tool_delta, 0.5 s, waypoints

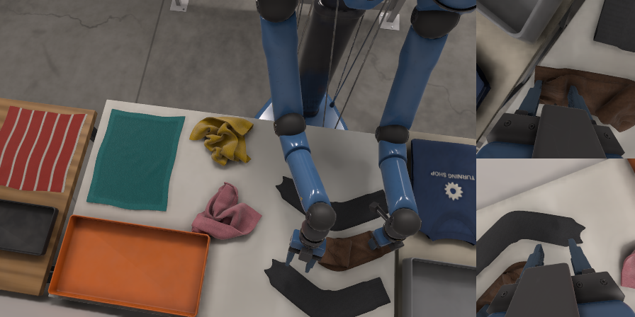R 168 1110 31, -17 85 -51, -95 0 31, 51. L 453 1181 102, 5 99 -15, -95 0 -32, 54. Base. Camera 2039, -1 95 32, 100 1 0

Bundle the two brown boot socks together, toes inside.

R500500501 L500509502500500500494 B500500500
